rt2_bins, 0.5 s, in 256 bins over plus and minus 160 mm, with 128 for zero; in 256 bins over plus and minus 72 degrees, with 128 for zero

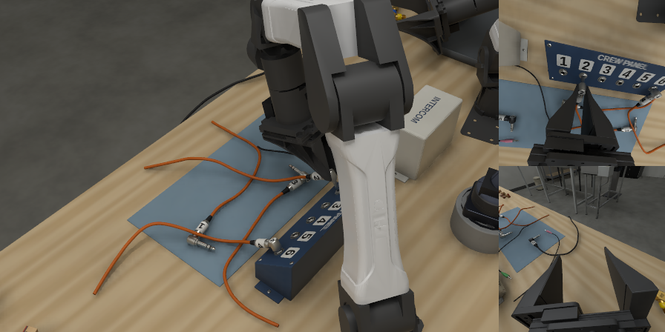R 291 -350 119, 80 48 -36, 55 -82 13, 75. L 228 75 81, -29 7 -95, 19 98 2, 13. Camera -7 691 724, 38 -61 -69, -87 -50 -3

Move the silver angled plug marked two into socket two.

0 128 128 128 128 128 128 0 122 129 120 128 128 129 246
